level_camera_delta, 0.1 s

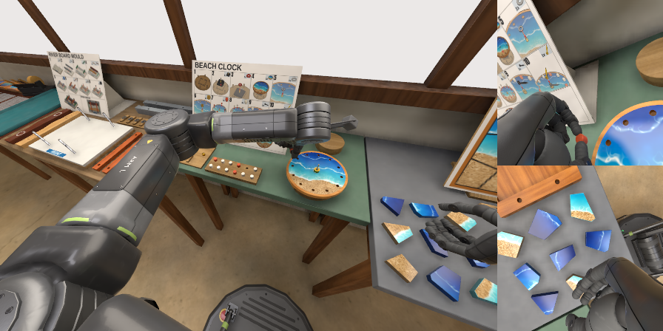R 383 354 146, -6 61 79, 4 79 -61, 20, tips 15 30 125, 21 65 125, 4 65 125, -13 65 121, -27 67 109. L 112 398 397, -1 100 4, 13 4 -99, 2, tips 17 -34 106, 18 -58 107, 7 -44 68, -10 -41 61, -22 -40 55. Base. Camera 1253, -5 75 66, 100 7 0

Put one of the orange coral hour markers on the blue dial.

R500500500500500500501t500500500i500500500m500500500r500500500l500500500 L556501504501500500498t500498499i500502499m500500501r500500500l501500499 B500500500
